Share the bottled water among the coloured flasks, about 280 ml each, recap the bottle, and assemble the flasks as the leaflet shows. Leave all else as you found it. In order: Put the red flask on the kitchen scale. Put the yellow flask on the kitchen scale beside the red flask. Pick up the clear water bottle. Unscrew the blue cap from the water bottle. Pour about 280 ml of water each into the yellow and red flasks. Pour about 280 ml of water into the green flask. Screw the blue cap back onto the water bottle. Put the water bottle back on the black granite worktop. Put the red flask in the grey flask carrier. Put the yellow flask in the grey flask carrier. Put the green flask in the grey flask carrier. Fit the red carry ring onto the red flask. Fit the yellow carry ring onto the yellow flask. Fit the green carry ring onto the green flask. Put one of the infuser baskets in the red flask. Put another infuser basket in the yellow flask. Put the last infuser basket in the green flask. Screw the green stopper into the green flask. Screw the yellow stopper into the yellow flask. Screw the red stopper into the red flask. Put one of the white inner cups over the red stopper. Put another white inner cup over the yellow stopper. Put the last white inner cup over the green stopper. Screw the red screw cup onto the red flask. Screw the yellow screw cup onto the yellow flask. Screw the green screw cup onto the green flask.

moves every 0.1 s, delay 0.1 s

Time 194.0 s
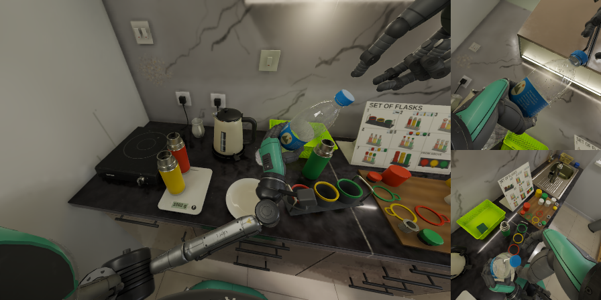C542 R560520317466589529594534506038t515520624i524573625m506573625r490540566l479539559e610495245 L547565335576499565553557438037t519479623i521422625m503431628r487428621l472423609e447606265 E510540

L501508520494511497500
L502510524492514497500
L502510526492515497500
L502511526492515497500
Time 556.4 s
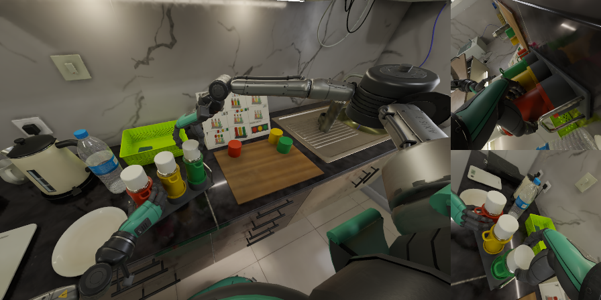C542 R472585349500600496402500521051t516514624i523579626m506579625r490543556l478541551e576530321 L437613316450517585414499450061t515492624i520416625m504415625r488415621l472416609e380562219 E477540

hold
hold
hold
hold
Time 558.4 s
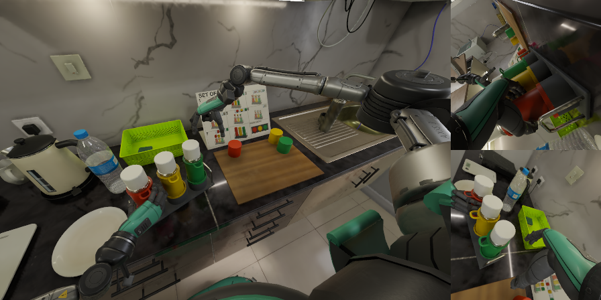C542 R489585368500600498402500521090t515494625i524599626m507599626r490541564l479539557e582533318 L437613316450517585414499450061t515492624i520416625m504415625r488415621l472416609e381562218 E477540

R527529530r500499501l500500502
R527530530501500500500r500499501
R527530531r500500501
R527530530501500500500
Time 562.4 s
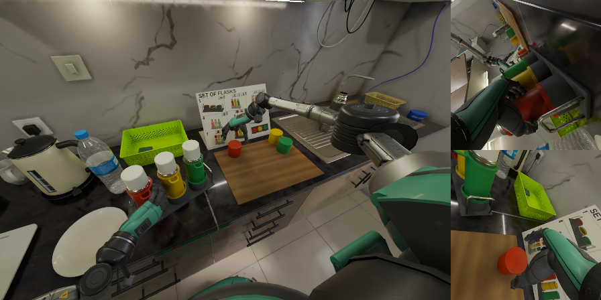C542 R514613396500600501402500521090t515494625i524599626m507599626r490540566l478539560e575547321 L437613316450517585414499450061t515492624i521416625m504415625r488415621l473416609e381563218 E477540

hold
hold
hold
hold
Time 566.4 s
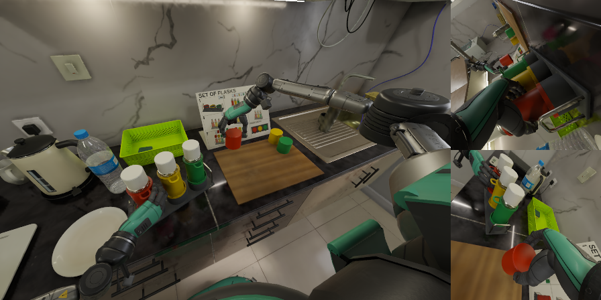C542 R509591373501600500400501492062t516507625i524584626m506584626r490541557l478541552e588537316 L437613316450517585414499450061t515492624i521416625m504415625r488415621l473416609e381563218 E477540

R488481450499480500500t501527496i499487499m500487497e508492495
R487482451499480500500t501528496i499486499m500486497
R484481454499480500500t501526497i499488499m500488498
R481483456499480500500t501522498i499490499m500489498
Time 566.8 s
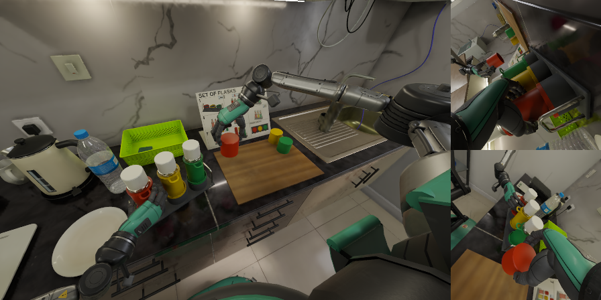C542 R504583353501600501406501465060t515508624i524583625m506584625r490543556l478541551e591535314 L437613316450517585414499450061t515492624i521416625m504415625r488415621l473416609e381563218 E477540

R477482460499481500500t501518499i499491500m500491499
R473482465499481500500t501516499i499493500m500492499e480491511
R469481470499481500500t501515499m500493499
R465481474499480500500t501516499m500492498
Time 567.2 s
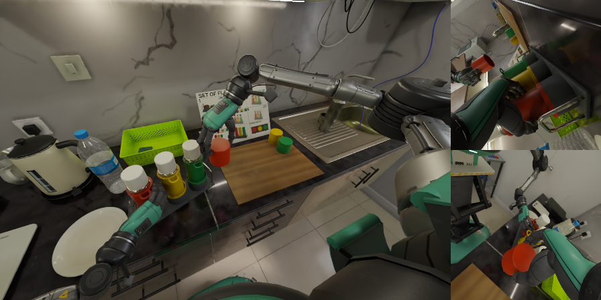C542 R493575336501600501420501439061t515508624i524584626m506584625r490543556l478541551e583532318 L437613316450517585414499450061t515492624i521416625m504415625r488415621l473416609e381563218 E477540

R461482478499480500500t501519498i499491499m500491498
R457482482499481500500t501520498i499490499m500490498
R453482485499481501500r500501499e444489512
R451482488500481501500i499491499l500501499
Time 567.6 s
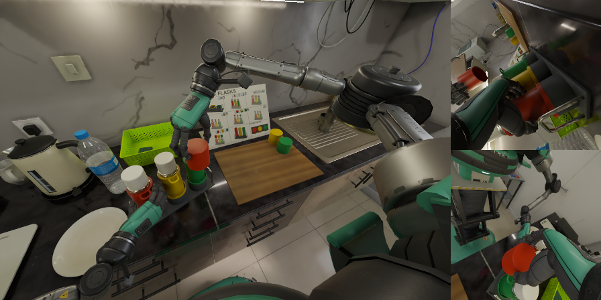C542 R476568327501600500441500419061t516508624i524583625m506584625r490543556l478541551e562529324 L437613316450517585414499450061t515492624i521416625m504415625r488415621l473416609e381563218 E477540

R451482489500481500500t501518499m500491499
R450482489500481500500i499492500
R450486489500481500500t500517499e429492487
R451490489500482501500e430492480
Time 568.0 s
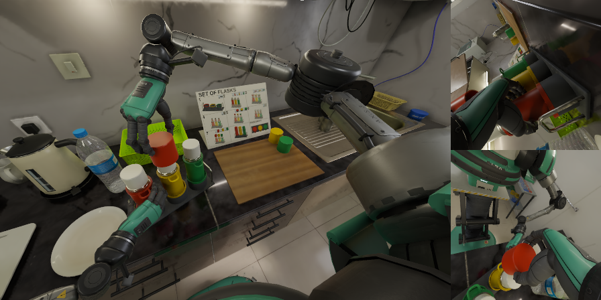C542 R455559322501600499467500406061t516508624i524584625m506584625r490543556l478542551e533524322 L437612316450517585414499450061t515492624i521416625m504415625r488415621l472416609e381562218 E477540

R453499490501482501500t500518498i499491499e432495471
R460511491501485500500t501521498i499490499m500490498
R476519494501491500500
R492518498t501519498i499491499
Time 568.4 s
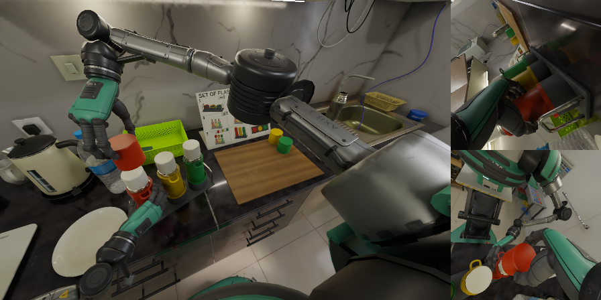C542 R437561318501600500490500401061t515508624i524583625m506584625r490543556l478542551e509525311 L437613316450517585414499450061t515491624i521416625m504415625r488415621l472416609e381562218 E477540

R500511502t501518499 Lt502471496i500515499m499508499r500504500l501502500
Ri499492500m500491499
R500500500t501517499m500492499
Lt502470495
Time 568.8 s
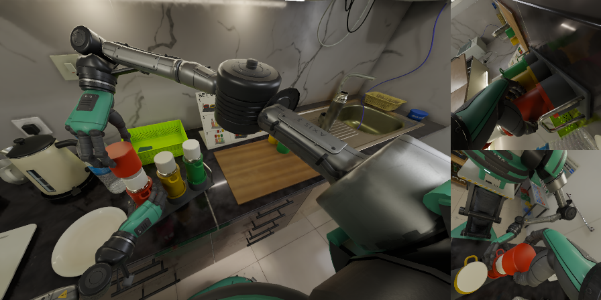C542 R436565318501600500491500400061t515508624i524584625m506584625r490543556l478542551e508527311 L437613316450517585414499450061t515492624i521416625m503415625r488415622l473416609e380562218 E477540

Rt501518498i499491499m500491498
Rt501521498i499490499m500490498 Lt502469495i500516499
Rm500489498 Lt502468495
Rm500490498
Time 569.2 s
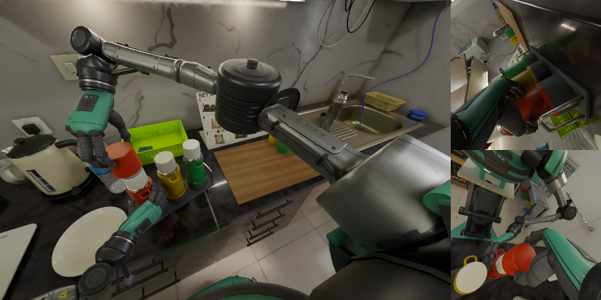C542 R436565318501600500491500400061t515508624i524583625m506584625r490543556l478542551e509527311 L437613316450517585414499450061t515491624i521416626m503415625r488415622l473416609e381562218 E477540

Rt502519498i499491499m500491498 Lt502468494i500516498
Rt501518499i499492500 Lm501509499l500502501
Rt501517499m500492499
hold
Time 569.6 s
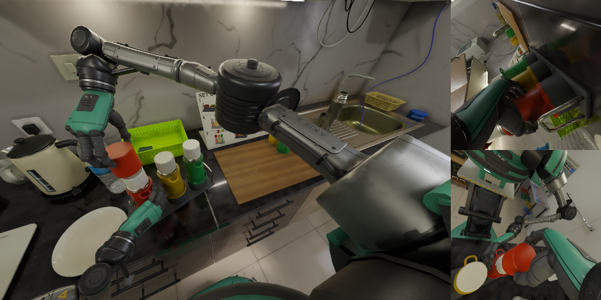C542 R436565318501600500491500400061t516508624i524584625m506584625r490543556l478542551e509527311 L437613316450517585414499450061t515491624i521416625m504415626r488415622l473416609e381562218 E477540

Rt501518499 Lt501470495m500508499l500501500
Rt501519498i499491499m500490498
Rt501520498i499490499 Lt501471496i500515499
Rt501521498 Lt501472496i500514499
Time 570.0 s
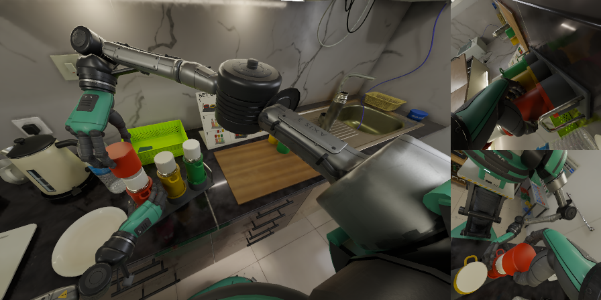C542 R436565318501600500491500400061t516508624i524584626m506584625r490543556l478542551e509527311 L437613316450517585414499450061t515491624i521416625m504415626r488415622l473416609e381562218 E477540

Rt501520498 Lt501473496
Rt501519498i499491499 Lm500507499
Rt501518499m500491499
Ri499492500
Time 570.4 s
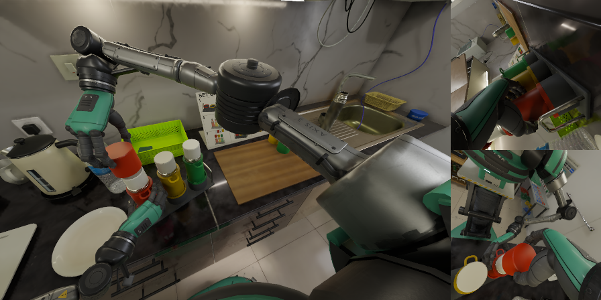C542 R436565318501600500491500400061t516508624i524583625m506584625r490543556l478542551e509527311 L437613316450517585414499450061t515491624i521416625m504415626r488415622l473416609e381562218 E477540

Rt501517499m500492499 Lt501472496i499515499m500508499
R502501500
R504505499500500501500t501518498i499491499m500491498
R505509499500500502500t501521498i499490499m500490498
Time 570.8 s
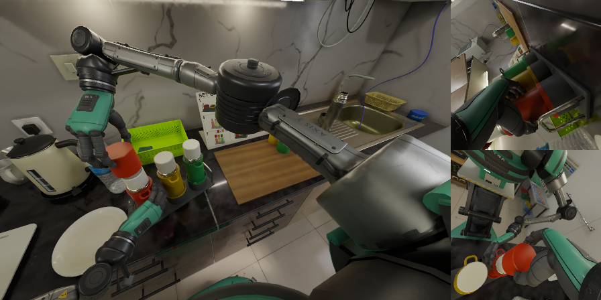C542 R436566318501600500491501400061t516508624i524584626m506584625r490543556l478542551e510527313 L437613316450517585414499450061t515491624i521415625m504415626r488415622l473416609e381562218 E477540

R504511500m500489498 Lt502471496
R502512500t501520498m500490498
R500516499t501519499i499491500m500491499 Lt502470495
R499520500t500518499i499492500
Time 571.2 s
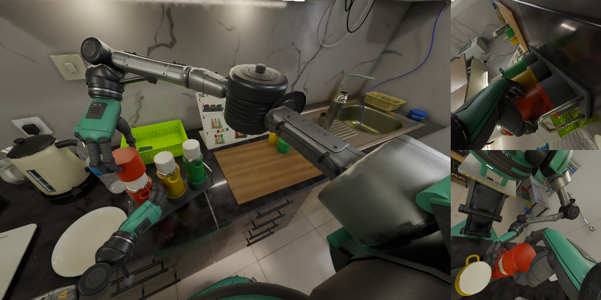C542 R437571318499600500491500400061t516508624i524583625m506584625r490543556l478542551e513531315 L437613316450517585414499450061t515491624i521416626m504415626r488415622l473416609e381562218 E477540

R500523500t500517499e500508502 Lt502469494i500516498m500509498l499502500
R500521500t500519498i499491499m500490498 Lt502468494i500517498
R501518500t501521498i499489499m500489498
R500513500500508500500t501522498 Lt502469495l500503500
